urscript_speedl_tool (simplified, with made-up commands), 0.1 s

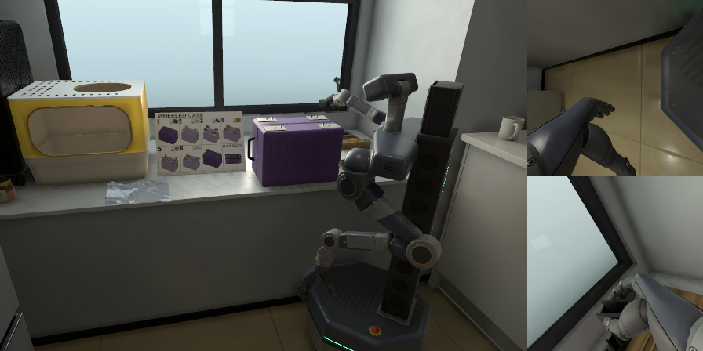R 378 463 2118, -64 41 66, 72 0 70, 27, tips 15 25 124, 24 67 125, 6 67 125, -10 42 56, -22 41 51. L 239 963 1051, 24 86 -45, 79 -44 -43, 96, tips 15 12 123, 21 -106 124, 4 -106 125, -13 -107 122, -28 -104 102. Base. Camera 1392, 1 41 91, 100 -3 0

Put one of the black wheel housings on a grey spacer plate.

right: speedl(in_tool([0.064, -0.196, -0.140, 0.92, 0.08, -0.43]), a=5)
right: rq_move(221)
right: set_thumb([0.000, 0.000, 0.000])
right: set_index([0.000, 0.000, 0.000])
right: set_middle([0.000, 0.000, 0.000])
right: set_ring([0.000, 0.000, 0.000])
right: set_little([0.000, 0.000, 0.000])
left: speedl(in_tool([0.000, 0.000, 0.000, 0.00, 0.00, 0.00]), a=5)
left: rq_move(0)
left: set_thumb([0.000, 0.000, 0.000])
left: set_index([0.000, 0.000, 0.000])
left: set_middle([0.000, 0.000, 0.000])
left: set_ring([0.000, 0.000, 0.000])
left: set_little([0.000, 0.000, 0.000])
set_base([0.000, 0.000, 0.00])
